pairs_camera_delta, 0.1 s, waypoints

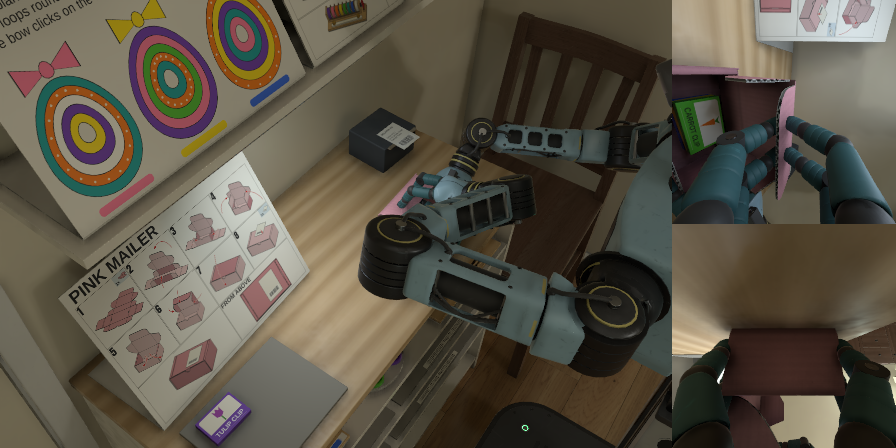R 201 9 1400, -46 89 -3, 82 42 -39, 101, tips 20 -59 133, 19 58 133, -19 59 132, -19 -61 132. L 142 -42 1264, -70 1 71, -44 -79 -42, 0, tips 19 8 130, 19 -6 130, -19 -7 129, -19 6 128. Base. Camera 1066, -1 -68 -73

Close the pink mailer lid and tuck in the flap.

R: position x=+0 y=+3 z=+1 rotation rx=-0.5 ry=+0.2 rz=+0.5 grip=-14 thumb thumb_x=+0 thumb_y=+36 thumb_z=+3 index index_x=-1 index_y=-55 index_z=-3 middle middle_x=-1 middle_y=-40 middle_z=+2 ring ring_x=-1 ring_y=+35 ring_z=+4 | L: position x=-2 y=+5 z=+11 rotation rx=+2.0 ry=-2.2 rz=+2.0 thumb thumb_x=+0 thumb_y=-16 thumb_z=-8 index index_x=+0 index_y=+26 index_z=-18 middle middle_x=+0 middle_y=+25 middle_z=-15 ring ring_x=+0 ring_y=-19 ring_z=-9 | base forward=+0 left=+0 turn_left=+0.0
